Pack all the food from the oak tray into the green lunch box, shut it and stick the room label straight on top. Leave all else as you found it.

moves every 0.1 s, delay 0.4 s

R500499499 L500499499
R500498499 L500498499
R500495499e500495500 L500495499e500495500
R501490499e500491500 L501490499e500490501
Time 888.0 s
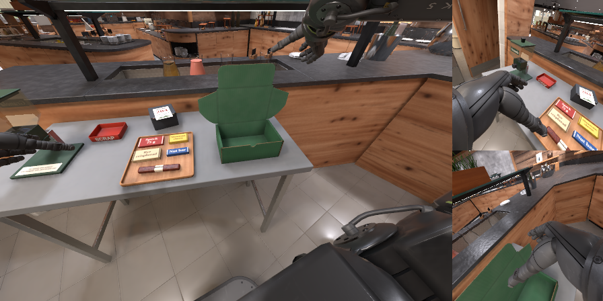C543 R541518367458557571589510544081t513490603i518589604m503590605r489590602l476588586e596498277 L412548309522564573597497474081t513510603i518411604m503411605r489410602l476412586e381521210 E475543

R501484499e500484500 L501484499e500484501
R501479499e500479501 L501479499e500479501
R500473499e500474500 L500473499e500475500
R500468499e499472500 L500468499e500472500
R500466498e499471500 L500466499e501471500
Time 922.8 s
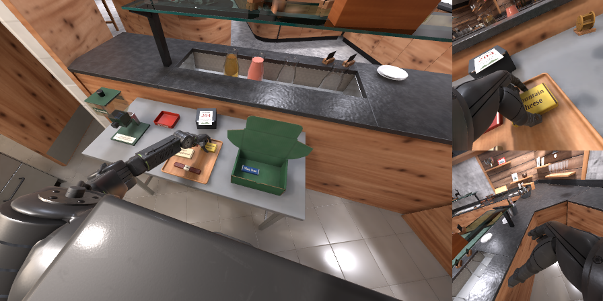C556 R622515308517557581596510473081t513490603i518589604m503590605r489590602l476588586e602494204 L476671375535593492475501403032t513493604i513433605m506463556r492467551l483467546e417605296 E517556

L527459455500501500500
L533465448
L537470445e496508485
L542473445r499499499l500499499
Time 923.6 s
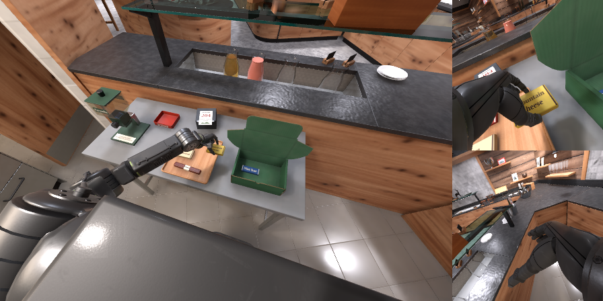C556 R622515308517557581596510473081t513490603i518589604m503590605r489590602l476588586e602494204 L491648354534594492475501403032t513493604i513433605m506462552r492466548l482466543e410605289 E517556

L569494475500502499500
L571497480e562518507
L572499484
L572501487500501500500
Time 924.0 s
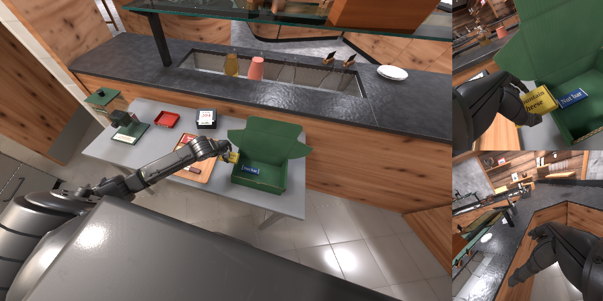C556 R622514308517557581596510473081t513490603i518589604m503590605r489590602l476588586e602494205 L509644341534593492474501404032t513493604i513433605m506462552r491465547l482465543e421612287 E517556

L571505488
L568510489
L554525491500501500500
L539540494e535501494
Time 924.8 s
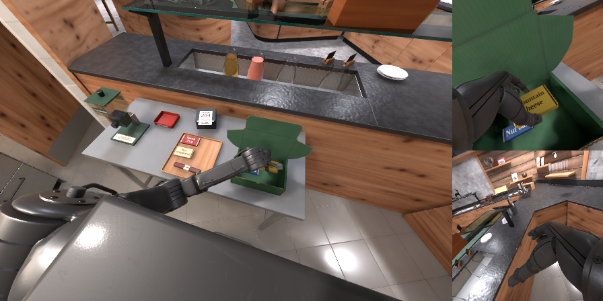C556 R622515308517557581596510473081t513490603i518589604m503590605r489590602l476588586e601494204 L551650333534594490472500404032t513493604i513433605m506462552r491465547l482465543e458619288 E517556

L497531500t502487499r500499500
hold
hold
L498505499500500500500
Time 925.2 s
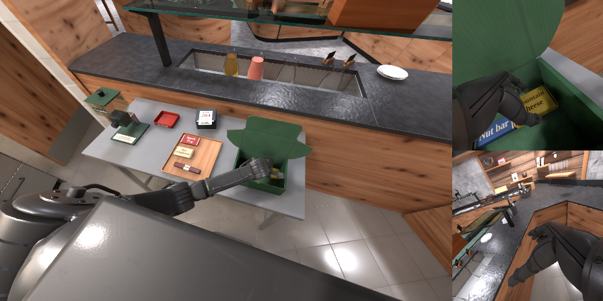C556 R622514308517557581596510473081t513490603i518589604m503590605r489590602l476588586e601494204 L554667333534594490471500404032t513493604i513433605m506462552r491465547l482465543e462619286 E517556

hold
hold
L498503499t500490499i500509499
L498502499t500496500i500503500
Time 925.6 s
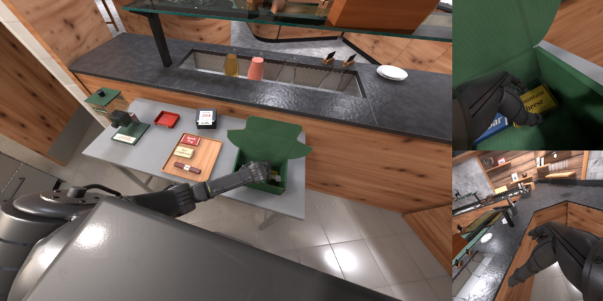C556 R622515308517557581596510473081t513490603i518589604m503590605r489590602l476588586e602494205 L554671334535593490471501404032t514493604i513433605m506462552r491464547l482465543e463620286 E517556

Lt500501500i500499500
Lt500501500i500499500
L498500500t500502500i500498500
L498494500t500502500i500498500
L497475499t500506500i500493500m500500502r500501501l500500501
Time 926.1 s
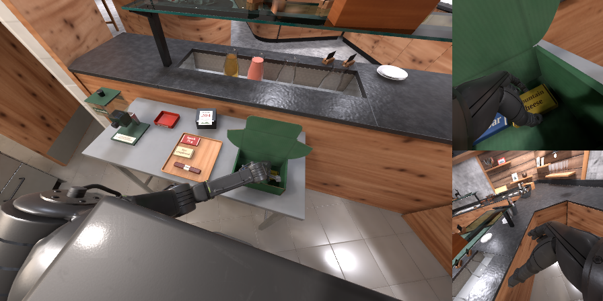C556 R622515308517557581596510473081t513490603i518589604m503590605r489590602l476588586e602494205 L554671333535593490471501404034t514494604i513432605m506462552r491464547l482465543e463620285 E517556

L497453498t499509500i500489500m500501505r500502503l501502502
L495436498t499506500i500490500m500502506r500501505l500501503
L489431499m500501506r500501504l501502504e487495514
L472441505m500500505l500501505
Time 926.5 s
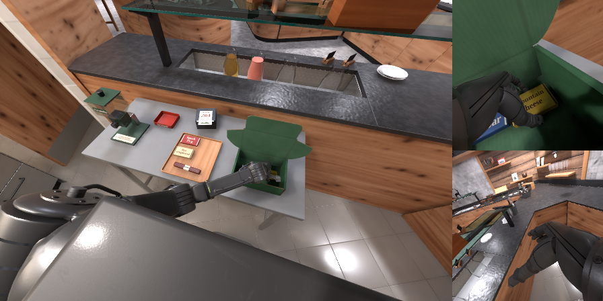C556 R622515308517557581596510473081t513490603i518589604m503590605r489590602l476588586e601494204 L553670333534593490471500404038t514496604i513429605m506462553r491464547l482465543e462620285 E517556

L454457511500500499500r500500502
L439476516r500500502
L430490519m500500501
L427499520r500500502l500500501e436490501
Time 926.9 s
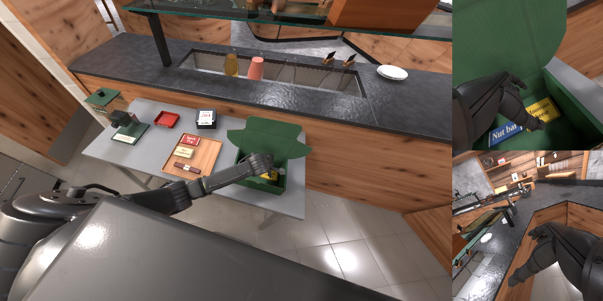C556 R622515308516557581596510473081t513490603i518589604m503590605r489590602l476588586e601494205 L550650333534593491472501404048t513503604i513419605m506464560r492466552l482467547e457619289 E517556

L426505520500499499500e435486499
L427507520
L427509520r500500501
L427509520
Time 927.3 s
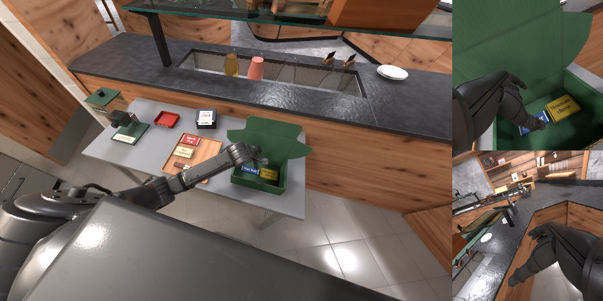C556 R622515308516557581596510473081t513490603i518589604m503590605r489590602l476588586e602494204 L531644339535593491472501404049t513503604i513419605m505464562r492466554l482468550e440617290 E517556

L426510521499499499500
L426509521
L426510521
L427510520
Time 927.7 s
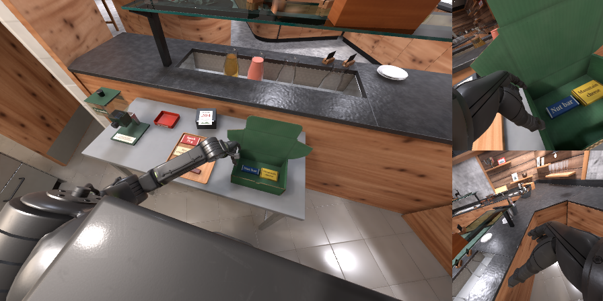C556 R622515308516557581596510473081t513490603i518589604m503590605r489590602l476588586e602494204 L508647345536593491472501404049t513503604i513419605m505464562r492466555l482468550e420611288 E517556

L427510520500499499500
L427510520
L427511521
L428513520500499499500
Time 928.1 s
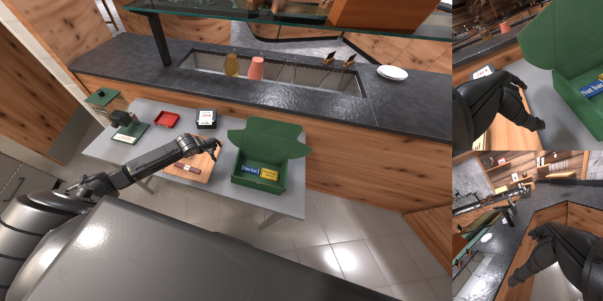C556 R622515308516557581596510473081t513490603i518589604m503590605r489590602l476588586e602494204 L488650351537592490473500404049t513503604i513419605m505464562r492466555l482468550e408604287 E517556

L428515520
L429519520
L434522519
L452518514501499499500
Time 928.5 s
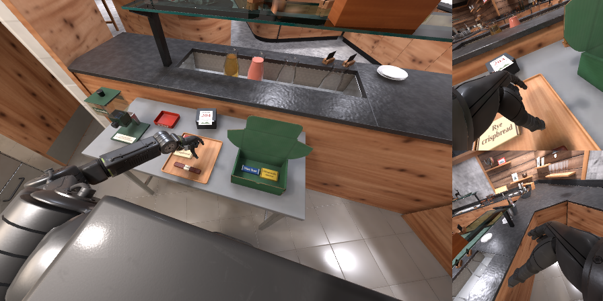C556 R622515308517557581596510473081t513490603i518589604m503590605r489590602l476588586e602494204 L465654358538592490473500404049t513503604i513419605m505464562r492466555l482468550e396593286 E517556

hold
hold
hold
hold
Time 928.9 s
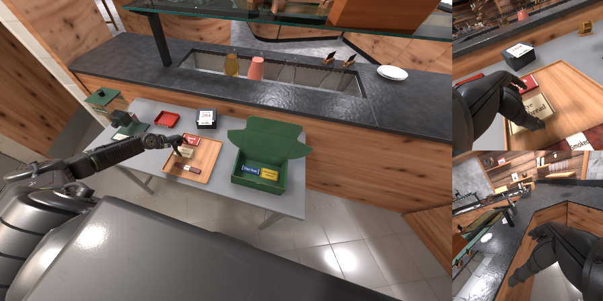C556 R622514308517557581596510473081t513490603i518589604m503590605r489590602l476588586e602494204 L442661365539591490474500403049t513503604i513419605m505464562r492466555l482468550e392587286 E517556

hold
L506511499
L510521499
L511526499
L507523499
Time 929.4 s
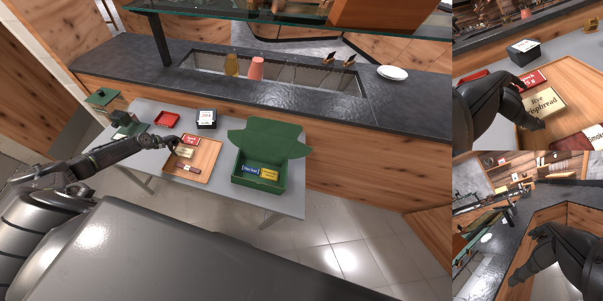C556 R622515308517557581596510473081t513490603i518589604m503590605r489590602l476588586e602494204 L439662366540591491474501403049t513503604i513419605m505464562r492466555l482468550e393588286 E517556

L503515499
L501507499
hold
hold
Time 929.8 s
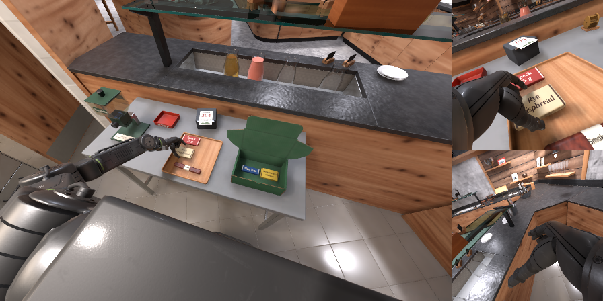C556 R622514308517557581596510473081t513490603i518589604m503590605r489590602l476588586e602494204 L442668366540591491474501403049t513503604i513419605m505464562r492466555l482468550e397593287 E517556

hold
Lt500494500i500506500
hold
Lt500494500i500506500
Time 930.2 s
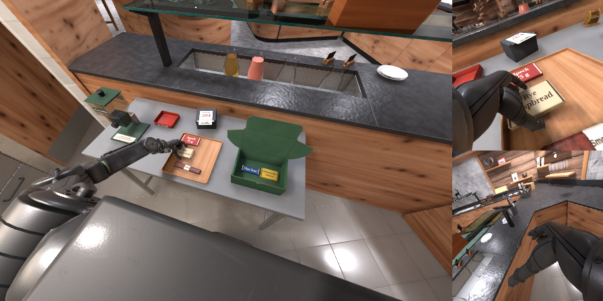C556 R622514308517557581596510473081t513490603i518589604m503590605r489590602l476588586e602494204 L442671366540591491474501403049t513503604i513419605m505464562r492466555l482468550e398594287 E517556

L500499499t499495500i500506500
Lt499495500i500506500
Lt499495500i500506500
Lt500497500i500503500
Lt500493500i500508500m500500499r500500499l501499499
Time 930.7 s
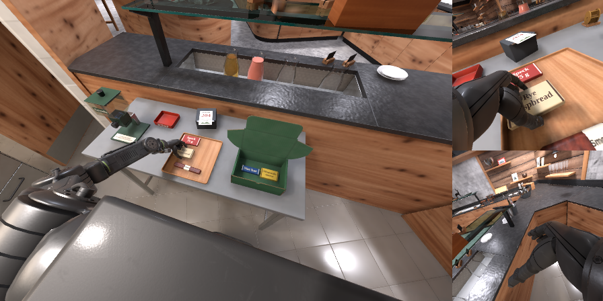C556 R622515308517557581596510473081t513490603i518589604m503590605r489590602l476588586e602494204 L442671366540591491474501403040t513497604i513425605m505464562r492466555l482468550e398594287 E517556

Lt501488500i501512500m500500497r500500497l501500498
Lt500487500i501513500
Lt500486499i501513499m500500497l501500498
Lm500500497r500500498l501500498
Lr500500498
Lt501487500m500500497r500500498l500500498
hold
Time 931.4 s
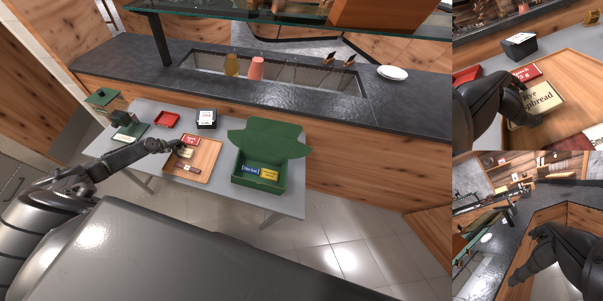C556 R622515308517557581596510473081t513490603i518589604m503590605r489590602l476588586e602494204 L442671366540591491474501403036t513495604i512429605m506464560r492466553l482467548e398594287 E517556

Lm500500497r500500498l500500498
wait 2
L504480498t500486499m500499499r500499498l500499499
L511463496
L526454492
L542457486
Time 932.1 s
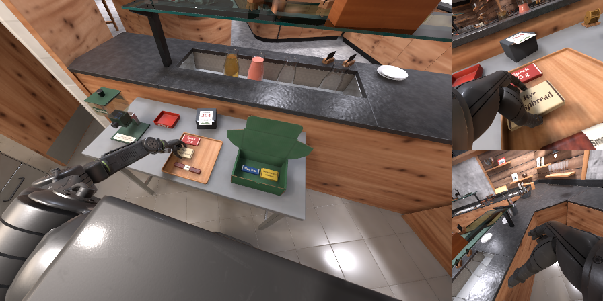C556 R622515308517557581596510473081t513490603i518589604m503590605r489590602l476588586e602494204 L442671366540591491474501403036t513495605i512429605m506464554r492467550l482467545e398594287 E517556

L556466481499501500500
L565473478
L569478478
L570480478
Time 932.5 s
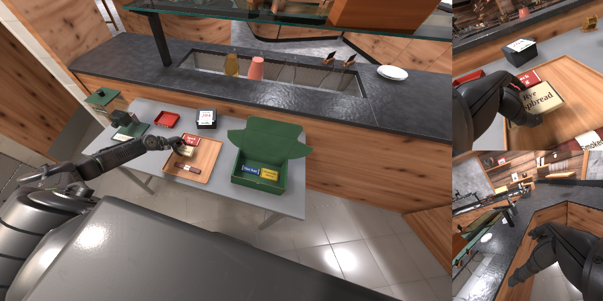C556 R622514308517557581596510473081t513490603i518589604m503590605r489590602l476588586e602494204 L445663365539591491474501403036t513495604i512429605m506463553r492466548l482466544e394588287 E517556

L570482479
L570484478
L571485478501500499500
L571487478
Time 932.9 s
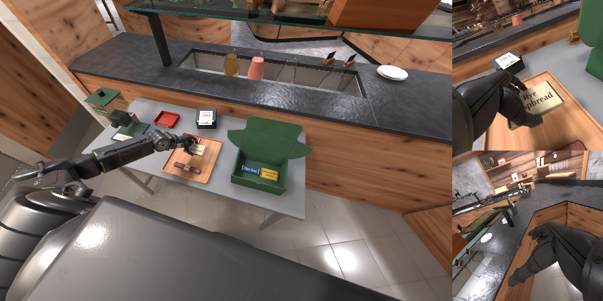C556 R622515308517557581596510473081t513490603i518589604m503590605r489590602l476588586e602494204 L467653358539592489473500404036t513495604i512429605m506463553r492466548l482466544e396591288 E517556

L571489478501501499500e547532508
L572490478e551530509
L572492477500501500500e555527508
L572493477e559525506
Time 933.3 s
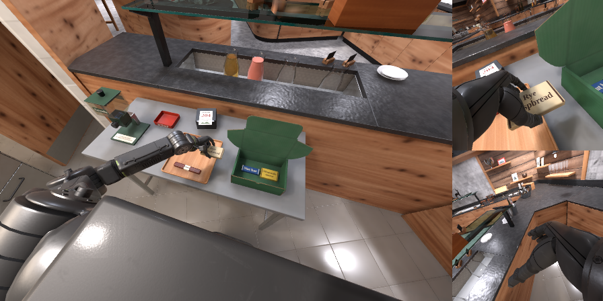C556 R622515308517557581596510473081t513490603i518589604m503590605r489590602l476588586e602494204 L489648351539591490473500404036t513495604i512429605m506463553r492466548l482466544e407602288 E517556

L572494477500501500500e562522504
L571498477e562519502
L565509479e558515498
L556523483
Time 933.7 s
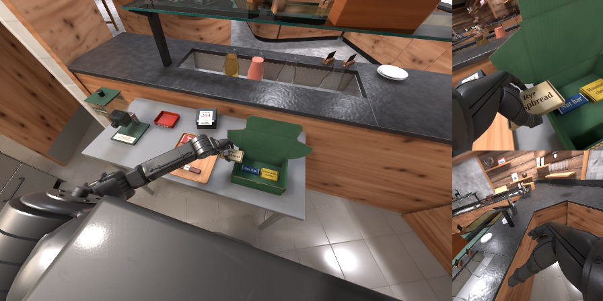C556 R622514308517557581596510473081t513490603i518589604m503590605r489590602l476588586e602494204 L512646345539591490473501404036t513495604i512429605m506463553r492466548l482466544e424611291 E517556

L538540489
L521552494
L507553498
L500546500
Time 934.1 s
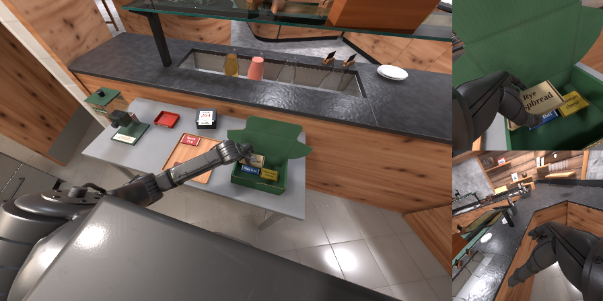C556 R622515308517557581596510473081t513490603i518589604m503590605r489590602l476588586e602494204 L531646339539591489472500404036t513495604i512429605m506463553r492466548l482466544e438616291 E517556

L498531500
hold
L498507499
hold
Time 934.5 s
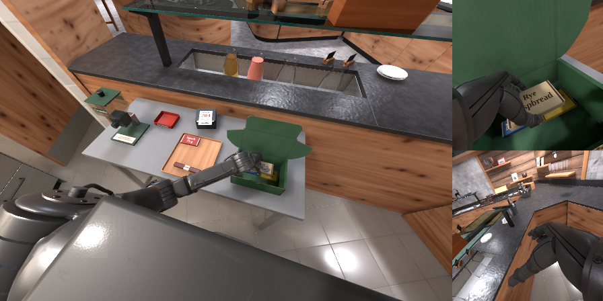C556 R622515308517557581596510473081t513490603i518589604m503590605r489590602l476588586e601494204 L542661336539591489472500404036t513495604i512429605m506463553r492466548l482466544e449620287 E517556

hold
hold
hold
hold
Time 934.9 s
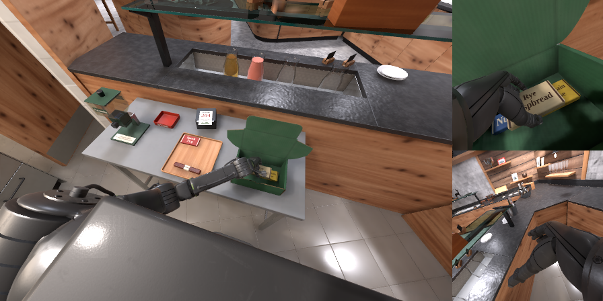C556 R622515308517557581596510473081t513490603i518589604m503590605r489590602l476588586e602494204 L542668336539591489472501404036t513495604i512429605m506463553r492466548l482466544e449620286 E517556

L498499500
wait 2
L498498500t500493500i501507500
Lt501500500i500501500
L499498500t500501500i500499500
Lt500502500i500498500
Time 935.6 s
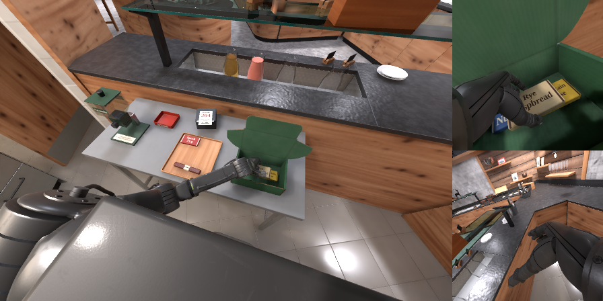C556 R622515308517557581596510473081t513490603i518589604m503590605r489590602l476588586e602494204 L541668337539591489472501404036t513495604i512429605m506463553r492466548l482466544e449620286 E517556

L499498500t500502500i500498500
L499494499t500502500i500497500
L498475498t500505500i500493500m500501503r500500502l500500501e494497507
L496454498t500504500m500501506r500501505l500502502e490495511
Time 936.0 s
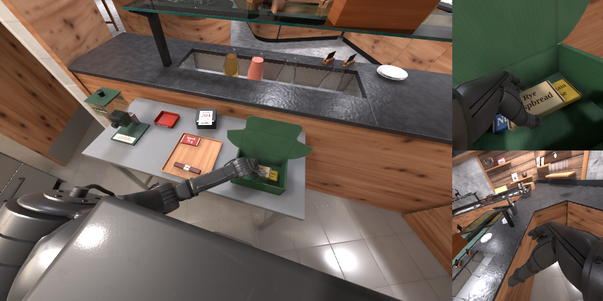C556 R622515308517557581596510473081t513490603i518589604m503590605r489590602l476588586e602494204 L541667337539591489472501404039t513496604i512428605m506463553r492466548l482466544e449620286 E517556

L487440500m500501507l500501504e482492514
L475440503m500500505e474490514
L457455508m500499504r500500502e460488511
L442472512r500500502l500500501e448486507
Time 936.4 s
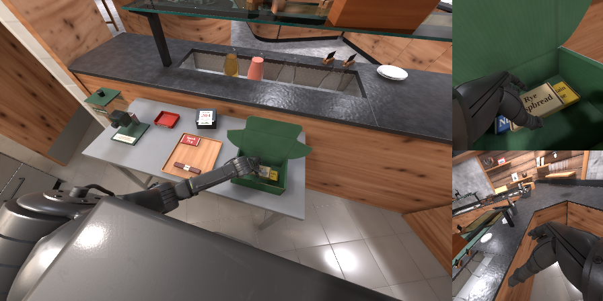C556 R622515308517557581596510473081t513490603i518589604m503590605r489590602l476588586e602494204 L541661337539591489472501404046t513501604i512421605m506464556r492466550l482467545e447619287 E517556

L431486516l500500501e440483502
L427492517500500500500l500500501e437478499
L426496519r500500501l501500501
L427498521500499500500l501500501
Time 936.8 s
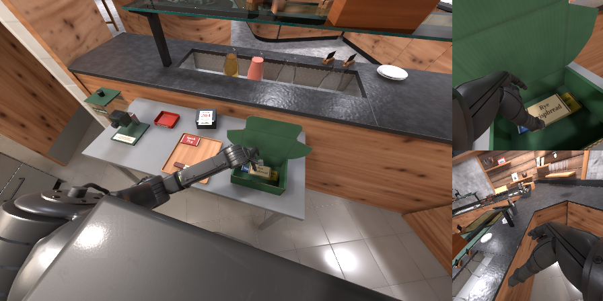C556 R622515308516557581596510473081t513490603i518589604m503590605r489590602l476588586e601494204 L530646339539591490472501404048t513502604i512420605m506463562r492467554l482467548e437616291 E517556

L428501524l500500501
L430503527
L431507531500499499500
L433510534
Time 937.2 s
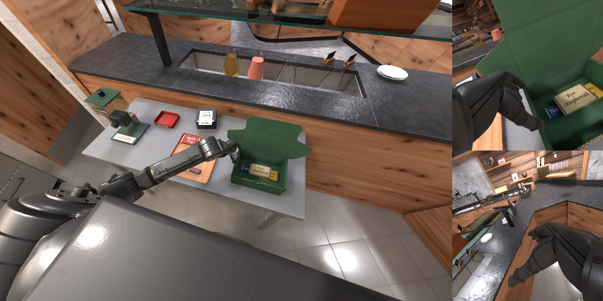C556 R622515308516557581596510473081t513490603i518589604m503590605r489590602l476588586e602494204 L508644345539591490472501404048t513502604i512420605m506463562r492467555l482467549e417609290 E517556

L436514538
L439517540
L441520543500499500500
L442521545
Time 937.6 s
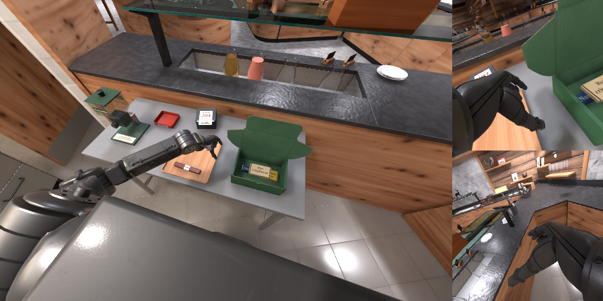C556 R622515308516557581596510473081t513490603i518589604m503590605r489590602l476588586e602494204 L489646353540591490473501404048t513502604i512420605m506463562r492467555l482467550e406601289 E517556

L443522545
L444522546
L444522546501499500500
L448521543
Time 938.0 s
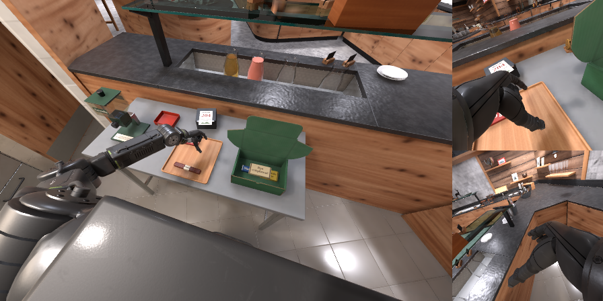C556 R622515308517557581596510473081t513490603i518589604m503590605r489590602l476588586e602494204 L467653367541591489473500404048t513502604i512420605m506463562r492467555l482467550e400592292 E517556

L463516529501499500500
hold
L493504504
hold
